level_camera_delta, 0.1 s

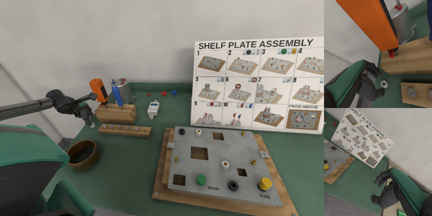R 483 160 30, 0 100 0, 25 0 97, 31, tips 15 24 124, 24 70 126, 6 70 125, -10 40 66, -22 39 59. L -395 448 481, 1 100 1, 35 0 -94, 36, tips 15 -21 125, 24 -72 125, 6 -72 125, -10 -40 66, -22 -40 59. Base. Head 34 33. Camera 492, -5 64 77, 100 8 0

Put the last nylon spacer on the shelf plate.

R500500500t500500500i500501500m500500500r500500500l500500500 L500508499500500501499t500500500r500500499l500500500 B500500500
